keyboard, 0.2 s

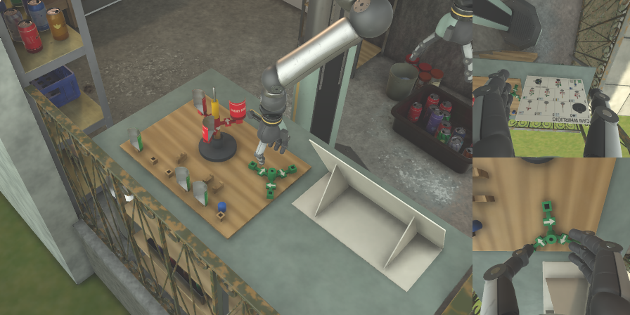R 103 1115 1015, 0 100 1, 64 -1 77, 58, tips 0 -39 145, 23 37 146, 0 37 147, -23 37 146. L 549 784 1035, 0 100 0, 70 0 -71, 126, tips 0 76 145, 23 -74 147, 0 -74 147, -23 -74 147. Camera 1232, 0 75 67, 100 0 0

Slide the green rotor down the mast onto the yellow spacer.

R> d9 f30 s7 q1
